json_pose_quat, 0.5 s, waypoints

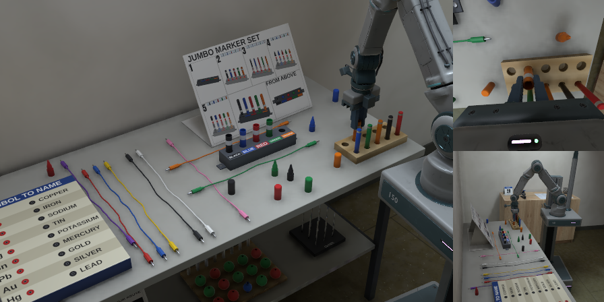R 16 -426 84, 0 1 -100, -99 -13 0, 19. Base. Camera 1008 775 1055, -34 -74 -58, -90 43 -2
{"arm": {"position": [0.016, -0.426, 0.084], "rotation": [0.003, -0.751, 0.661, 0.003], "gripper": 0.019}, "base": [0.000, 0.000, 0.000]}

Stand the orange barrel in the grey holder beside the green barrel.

{"arm": {"position": [0.038, -0.441, 0.129], "gripper": 0.000}}
